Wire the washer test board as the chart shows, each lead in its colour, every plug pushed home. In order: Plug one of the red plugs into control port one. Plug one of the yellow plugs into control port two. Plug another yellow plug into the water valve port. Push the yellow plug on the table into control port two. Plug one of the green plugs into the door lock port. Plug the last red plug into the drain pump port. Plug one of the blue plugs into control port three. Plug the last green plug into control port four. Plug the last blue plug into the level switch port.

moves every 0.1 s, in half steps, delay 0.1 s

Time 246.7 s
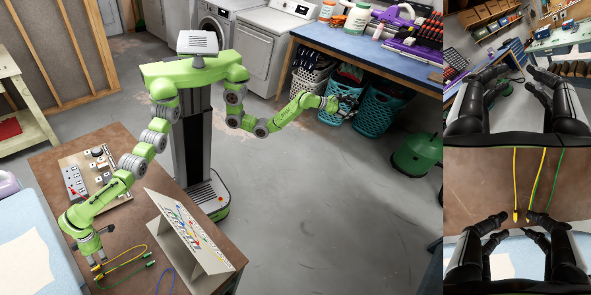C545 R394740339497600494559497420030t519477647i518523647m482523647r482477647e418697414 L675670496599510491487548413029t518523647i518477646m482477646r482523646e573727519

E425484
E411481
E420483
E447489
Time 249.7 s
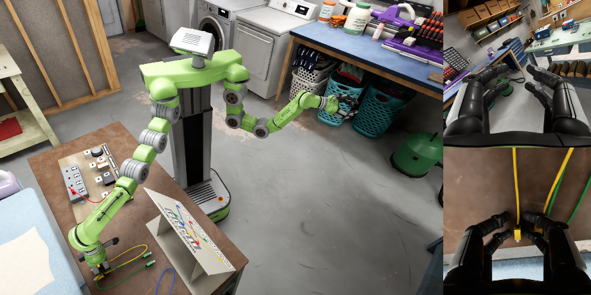C545 R391764338494600496557500418020t519482647i518518646m482518646r482482647e418705415 L675670497599510491487548413029t518523647i518477646m482477646r482523646e573727519

Rr500499500
Rt500503500i500498500m500498500r500503500
Rt500505500i500496500m500496500r500506500
hold
Rt500505500i500496500m500495500r500506500
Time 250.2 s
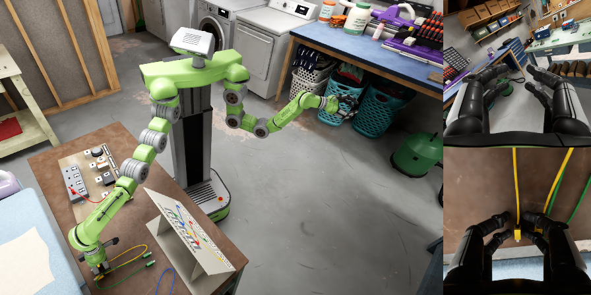C545 R391764338494600496557500418016t519485647i518516646m482516646r482485647e418705414 L676670496599510491487548413029t518523647i518477646m482477646r482523646e573727519

Rt500505500i500496500m500495500r500506500
Rt500505500i500496500r500506500
Rt500505500i500496500m500501500r500501499
Rt500505500i500496500m500501500
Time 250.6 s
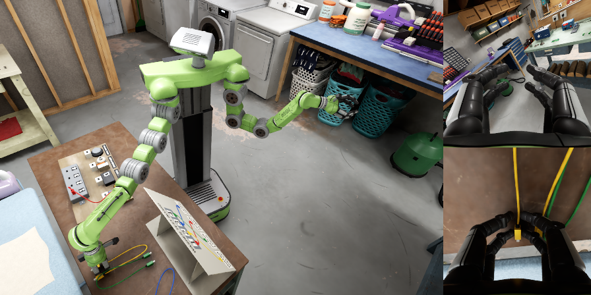C545 R391763338494600496557500418005t519490647i518511646m482514647r482488648e418705414 L676670497599510491487548413029t518523647i518477646m482477646r482523646e573727519

Rt500505500i500495500
Rt500505500i500495500
Rt500506500i500495500
Rt500507499i500493499
